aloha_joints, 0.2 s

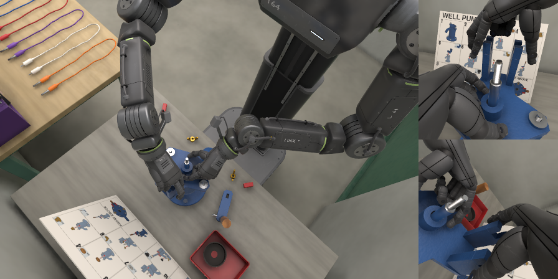R joints 46 24 -63 84 68 -57 -48, 519 -5 258, 19 -1 -98, 1 100 -1, 81, tips 12 -11 103, 20 89 104, 6 90 106, -9 34 54, -18 33 48. L joints 2 18 -47 106 -23 -52 106, 444 -2 216, 33 -61 -72, -87 -49 2, 32, tips 13 -9 104, 13 -70 105, 5 -36 62, -9 -33 54, -18 -33 50. Torso joints 902. Base. Camera 616 144 962, -34 -20 -92, -68 73 9
[0.036, 0.315, -0.829, 1.856, -0.404, -0.907, 1.858, 0.40, 0.013, -0.009, 0.104, 0.013, -0.070, 0.105, 0.005, -0.036, 0.062, -0.009, -0.033, 0.054, -0.018, -0.033, 0.050, 0.810, 0.415, -1.103, 1.467, 1.184, -0.987, -0.834, 1.00, 0.012, -0.011, 0.103, 0.020, 0.089, 0.104, 0.006, 0.090, 0.106, -0.009, 0.034, 0.054, -0.018, 0.033, 0.048, 0.902, 0.000, 0.000, 0.000]

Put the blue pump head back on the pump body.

[0.036, 0.315, -0.829, 1.857, -0.404, -0.908, 1.858, 0.39, 0.013, -0.008, 0.104, 0.013, -0.071, 0.105, 0.005, -0.036, 0.062, -0.009, -0.033, 0.055, -0.017, -0.033, 0.050, 0.810, 0.415, -1.103, 1.468, 1.184, -0.988, -0.833, 1.00, 0.013, -0.010, 0.103, 0.020, 0.088, 0.105, 0.006, 0.089, 0.106, -0.009, 0.034, 0.055, -0.018, 0.033, 0.049, 0.902, 0.000, 0.000, 0.000]
